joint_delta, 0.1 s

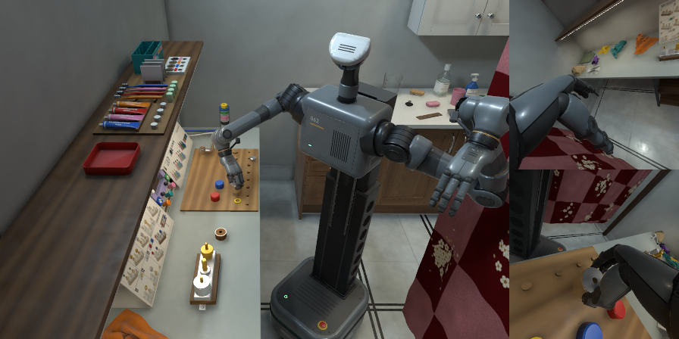R joints -51 43 24 122 91 -78 -90, 200 -419 67, 0 0 -100, 28 96 0, 47, tips 17 16 124, 27 80 125, 6 79 124, -13 41 57. L joints -24 67 89 136 107 -114 23, 266 441 545, 0 0 -100, -100 0 0, 96, tips 17 13 122, 29 -106 123, 6 -107 125, -18 -107 121. Torso joints 776. Base. Camera 1124 594 1158, -58 -56 -60, -69 72 0

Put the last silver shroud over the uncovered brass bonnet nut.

R513498501535485520587485t502527494i499488498m500485496r500500500 L500500499500499501500500 B500500500
